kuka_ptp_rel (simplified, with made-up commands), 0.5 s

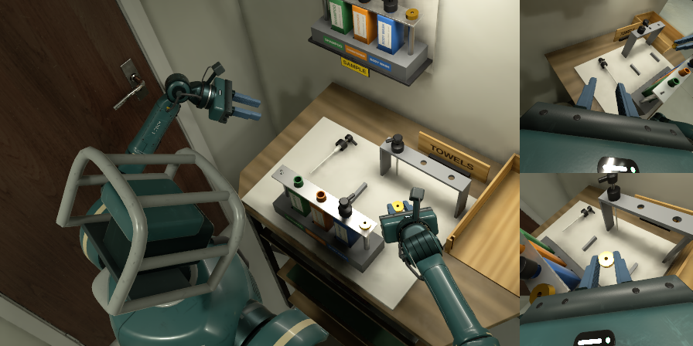R joints 75 60 -89 115 -116 29 17, 509 -125 149, 54 61 -58, 75 -67 0, 25. L joints 21 51 5 107 -95 77 -27, 506 308 230, 57 -59 -58, -72 -70 0, 36. Torso joints 407. Base. Camera -20 -464 1203, 32 51 -80, 66 -72 -20

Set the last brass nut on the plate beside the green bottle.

R: PTP_REL {A1 7.25, A2 -13.21, A3 3.39, A4 0.10, A5 2.35, A6 9.61, A7 5.66}
R: GRIP(17.4)
L: PTP_REL {A1 -0.59, A2 -0.19, A3 0.10, A4 0.01, A5 -0.18, A6 -0.32, A7 -0.37}
SET_torso({t1 3.8})
